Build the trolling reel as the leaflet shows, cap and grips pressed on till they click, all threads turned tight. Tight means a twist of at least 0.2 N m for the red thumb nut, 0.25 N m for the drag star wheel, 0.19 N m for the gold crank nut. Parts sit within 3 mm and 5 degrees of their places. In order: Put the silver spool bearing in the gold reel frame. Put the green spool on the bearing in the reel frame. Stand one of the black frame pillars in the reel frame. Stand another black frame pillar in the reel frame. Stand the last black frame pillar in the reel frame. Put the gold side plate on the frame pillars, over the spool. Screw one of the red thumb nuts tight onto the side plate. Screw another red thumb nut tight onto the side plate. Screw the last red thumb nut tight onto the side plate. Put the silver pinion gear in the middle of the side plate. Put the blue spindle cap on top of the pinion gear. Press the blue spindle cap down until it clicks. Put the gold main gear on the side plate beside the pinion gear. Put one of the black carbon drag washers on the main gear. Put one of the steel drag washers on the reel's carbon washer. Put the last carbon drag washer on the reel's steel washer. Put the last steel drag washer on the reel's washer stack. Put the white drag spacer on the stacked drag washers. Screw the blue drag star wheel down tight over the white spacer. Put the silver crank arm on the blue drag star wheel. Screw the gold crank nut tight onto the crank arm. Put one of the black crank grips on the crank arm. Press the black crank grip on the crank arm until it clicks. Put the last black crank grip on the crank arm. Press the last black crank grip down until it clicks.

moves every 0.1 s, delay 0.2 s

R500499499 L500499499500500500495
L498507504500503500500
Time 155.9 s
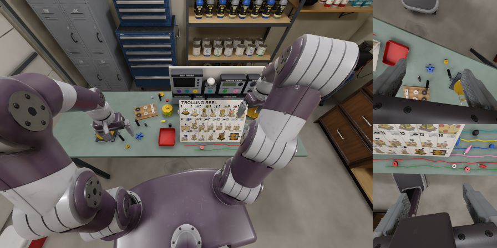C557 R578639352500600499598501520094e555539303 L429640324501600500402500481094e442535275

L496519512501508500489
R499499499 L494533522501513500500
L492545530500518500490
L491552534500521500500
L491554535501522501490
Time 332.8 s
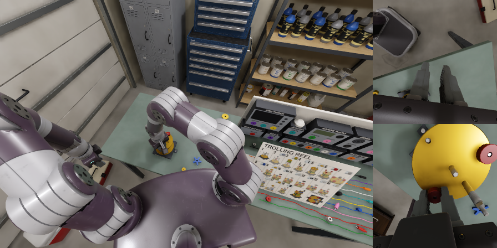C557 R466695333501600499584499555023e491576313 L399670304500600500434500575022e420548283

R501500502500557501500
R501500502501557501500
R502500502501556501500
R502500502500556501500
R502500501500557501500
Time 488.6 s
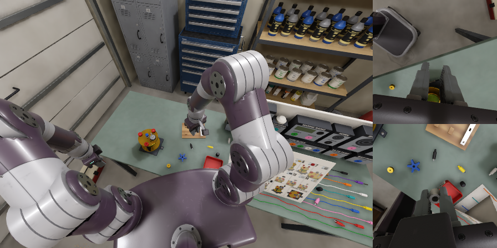C557 R510663341501600500582499557019e525547306 L399670304500600500434500575022e422551280

R434506507500496502500
R435507506500496502500
R435507506501496501500
R437507505501496501500
R448508504
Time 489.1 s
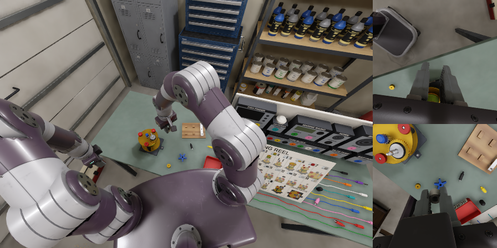C557 R475667347501600499578500562019e505558312 L399670304500600500434500575022e422551280

R463509503500498502500
R481505501
R494501500
R500499500
hold
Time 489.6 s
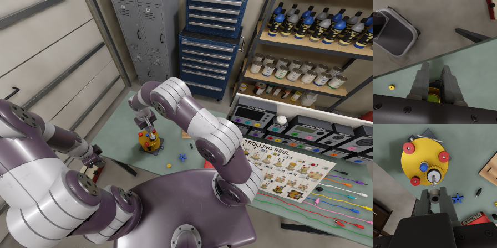C557 R452672350501600500575500566019e492570314 L400670304500600500434500575022e423551280

hold
hold
R502499499
hold
hold
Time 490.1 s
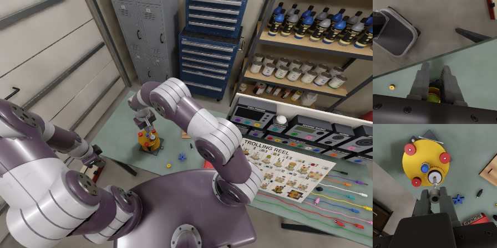C557 R451672350500600500575500566019e492570315 L399670304500600500434500575022e422551280

hold
hold
R501508499e499509500 Le504503496
R501517498
R502521498
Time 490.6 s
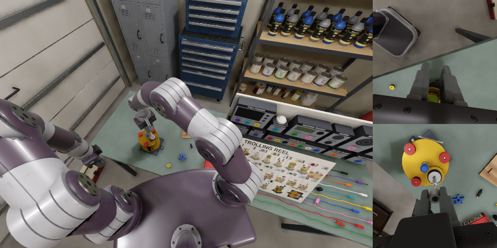C557 R451671350500600500575500566019e492570314 L399670304500600500434500575022e422551280

R501519499
R502517499
R501512499
hold
R501501499
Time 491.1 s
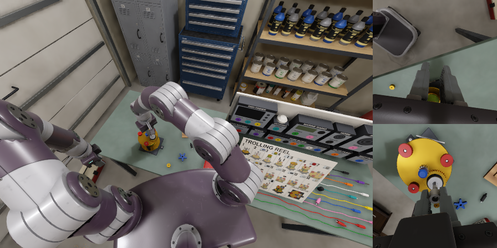C557 R451680350500600500575500566019e490575316 L399668304500600500434500575022e423550279

hold
hold
R501508500
R501517499
R501518499
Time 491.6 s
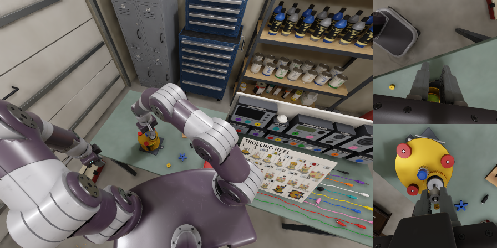C557 R451682350500600500575500566019e490576316 L399668304500600500434500575022e423550279

R501513499
R501506499
R501501499
hold
hold
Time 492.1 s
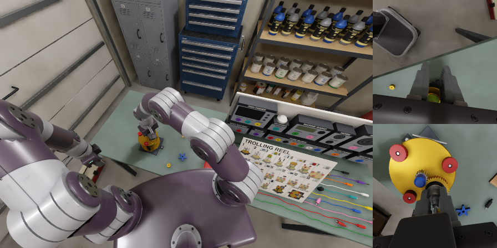C557 R451689350500600500575500566019e488581318 L399668304500600500434500575022e423550279

R501500499500500500510
R501500499500500500507
hold
hold
R502491499
R503478499500499500500
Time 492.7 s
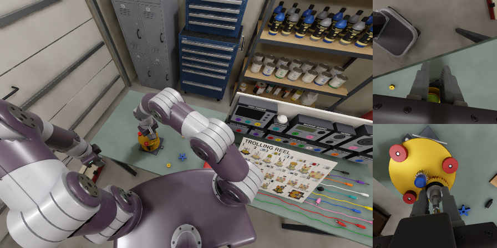C557 R451689350500600500575500566026e488581318 L399668304500600500434500575022e423550279

R512480494500489500512
R530497487500472500500
R543515481500460500513
R548527479500455500500
R549534479501453499510
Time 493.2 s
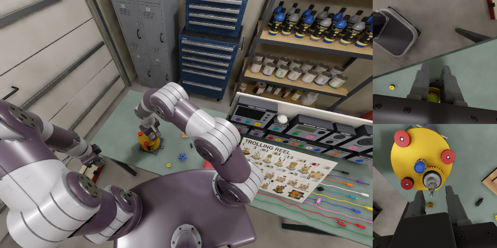C557 R457684347500600500561500579038e492574316 L400668304500600500434500575022e424550279

R549536479501452499500
R548535478500453499509
R548535478500454499500
R542533481501460500503
R530529486501471500500
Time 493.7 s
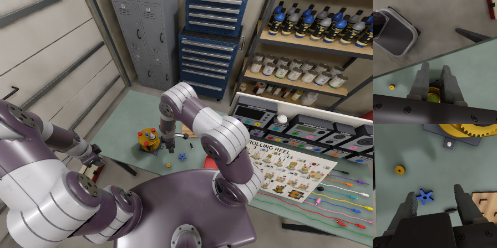C557 R482701336500600500480500598066e498578319 L399668304500600500434500575022e423550279

R517520492500483500500
R507509497
hold
hold
R501498499
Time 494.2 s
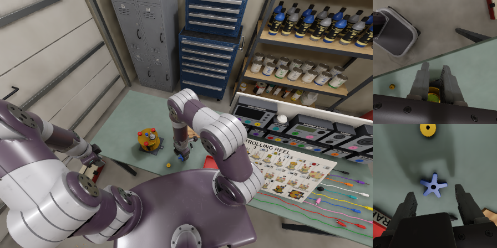C557 R495715329500600500438500578069e500588324 L399668304500600500434500575022e423550279

hold
hold
R501511499
R501522499500501500500
R501524499e495523507
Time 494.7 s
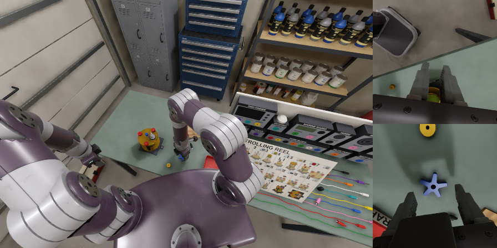C557 R495714329500600500438500579069e500587324 L399668304500600500434500575022e423550279

R501518499e494518506
R501510499e497510504
hold
hold
hold
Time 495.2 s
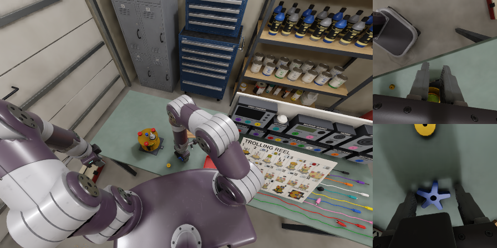C557 R496724329500600500439500579069e498597326 L399668304500600500434500575022e423550279

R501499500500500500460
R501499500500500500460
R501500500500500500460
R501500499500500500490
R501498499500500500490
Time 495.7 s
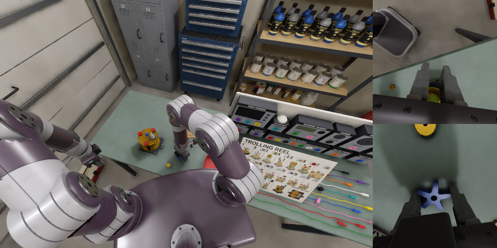C557 R496724329500600500439500579053e498597326 L399668304500600500434500575022e423550279

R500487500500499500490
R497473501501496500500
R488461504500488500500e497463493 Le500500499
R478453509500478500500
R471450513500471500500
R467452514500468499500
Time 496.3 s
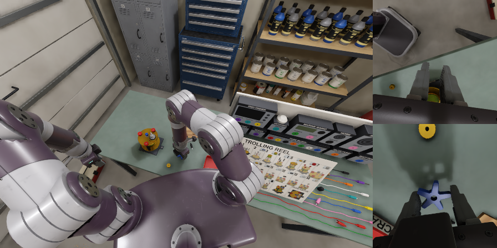C557 R493715330500600500433500574054e498588324 L399669304500600500434500575022e423550279

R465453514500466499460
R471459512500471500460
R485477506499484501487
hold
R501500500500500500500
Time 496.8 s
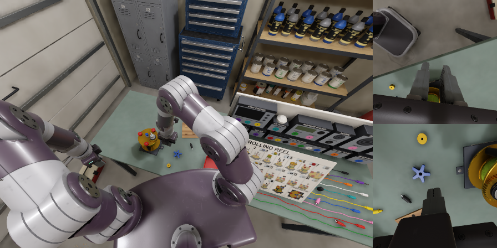C557 R477690338500600501404500527000e497569317 L399669304500600500434500575022e423550279

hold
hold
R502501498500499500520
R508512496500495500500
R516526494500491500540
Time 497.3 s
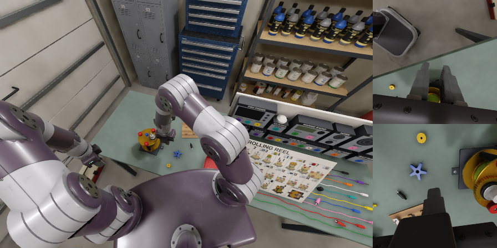C557 R475689338500600500403500523000e497569316 L399669304500600500434500575022e423550279

R525541492500486500536
R528549491501482501529
R524545492501485501500
R516534494501490500500
R508518496
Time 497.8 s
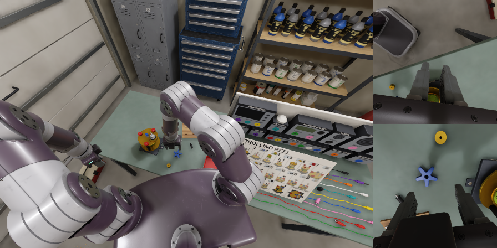C557 R484705335500600500400500503069e496580322 L399669304500600500434500575022e423550279

R503506498
hold
R501499500500500500500
hold
R501501500
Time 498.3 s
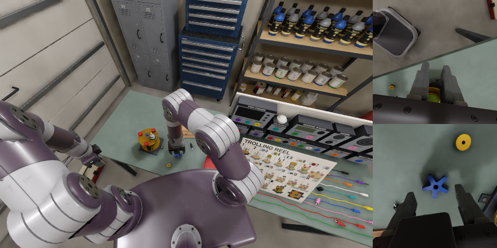C557 R488715334500600500400500495069e496589325 L399669304500600500434500575022e423550279

R501510500
R501520500e500521502 Le500500501
R502522500e502523500 Le500500502
R501518500
R501510499
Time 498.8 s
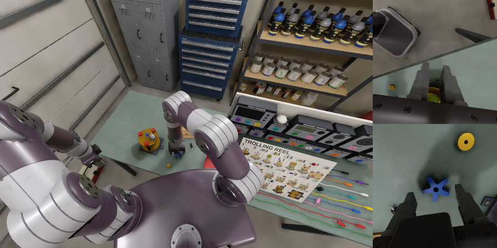C557 R488719334500600500400500494069e495593325 L399669304500600500434500575022e423550279

hold
hold
hold
R501499500500500500460
R501499500500500500460
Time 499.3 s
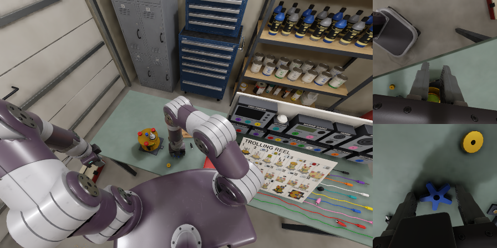C557 R488724334500600500400500494069e496598325 L399668304500600500434500575022e423549279

R501500499500500500460
R501500499500500501490
R500491499500499501490
R499477500500499500490
R493462503500497500500
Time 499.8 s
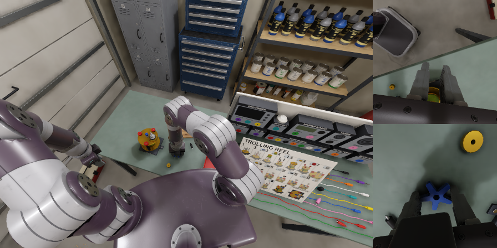C557 R488724334500600500400500494053e495598326 L399668304500600500434500575022e423549279

R483450507500492500500e499457491 Le500500500
R475443510499488500500
R470442512499487500500
R468443513500487500500
R468443514500486500500
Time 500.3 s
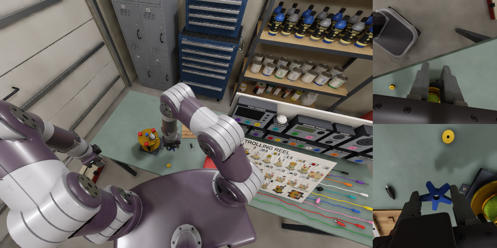C557 R480701338499600500402499481053e496580321 L399669304500600500434500575022e423550279

R465446514500484500500
R460451516500482500500
R460463517500482500500
R464481515500485500500
R475494510500489500500
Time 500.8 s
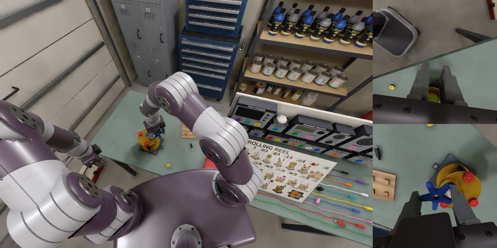C557 R460673347500600500411500454053e496565314 L399669304500600500434500575022e423550279

R489499505
hold
hold
hold
R501499499
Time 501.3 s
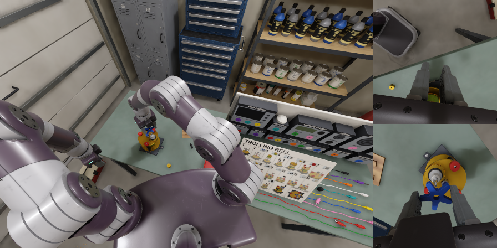C557 R452671350500600500418500443053e492569315 L400669304500600500434500575022e424550279

R501501499
R501509498
R502517498
R502519498
R502518499
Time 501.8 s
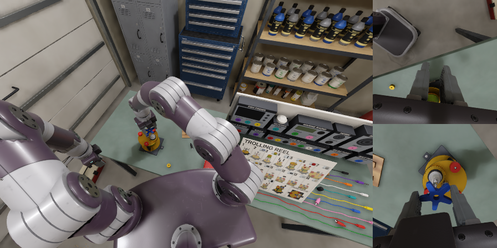C557 R452674350500600500418500443053e491570315 L399669304500600500434500575022e423550279

R501515499
R501513499
R501510499
R501508499
hold
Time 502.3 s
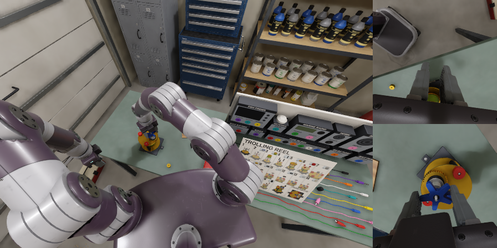C557 R452683350500600500418500443053e489576317 L399669304500600500434500575022e423550279

R501501499
hold
hold
R501501499500525501500
R501501498500549501500
R501501498500559501500
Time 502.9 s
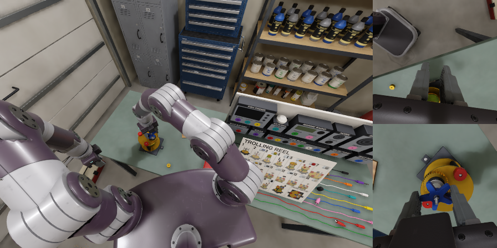C557 R452684350500600500416500446053e488577318 L399669304500600500434500575022e423550279

R501501498500560501500
R500501498500561501500
R500500498500561501500
R500500498500560501500
R499500499500560501500
